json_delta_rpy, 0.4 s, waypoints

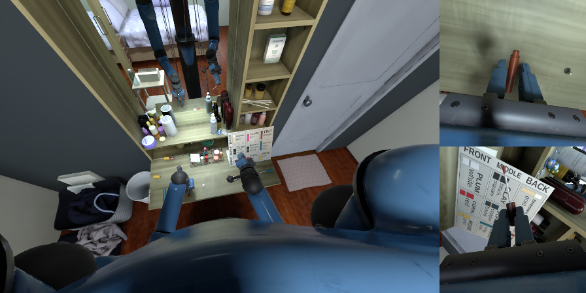R 438 -194 210, 84 -10 -54, 50 56 66, 13. L 384 125 18, 9 1 -100, 1 -100 -1, 24. Base. Camera 98 -13 893, 52 -10 -85, -19 -98 0

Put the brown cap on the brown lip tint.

{"right": {"grip": 0.00}, "left": {"position": {"x": 0.3, "y": -0.1, "z": -3.5}, "rotation": {"roll": 0.0, "pitch": -0.1, "yaw": 0.5}, "grip": 0.00}, "base": {"forward": -0.2, "left": -0.2, "turn_left": 0.0}}
